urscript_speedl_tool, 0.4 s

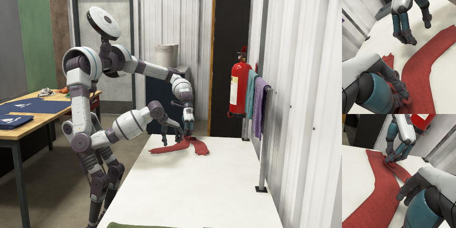R 6 636 1733, 3 100 2, 81 -4 58, 67, tips 20 14 153, 30 101 155, 6 101 154. L 112 650 1926, 0 100 -3, -22 3 98, 0, tips 21 -59 149, 37 -65 154, 6 -63 153. Base. Camera 1502, 0 26 97, 100 0 0

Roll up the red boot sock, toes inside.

speedl(in_tool([-0.087, 0.068, -0.011, -0.03, 0.04, -0.45]), a=5) # right
rq_move(113) # right
set_thumb([0.002, 0.005, 0.000]) # right
set_index([-0.003, -0.002, 0.001]) # right
set_middle([0.000, 0.000, 0.000]) # right
speedl(in_tool([0.000, 0.000, 0.000, 0.00, 0.00, 0.00]), a=5) # left
rq_move(255) # left
set_thumb([0.000, 0.000, 0.000]) # left
set_index([0.000, 0.000, 0.000]) # left
set_middle([0.000, 0.000, 0.000]) # left
set_base([0.000, 0.000, 0.000])
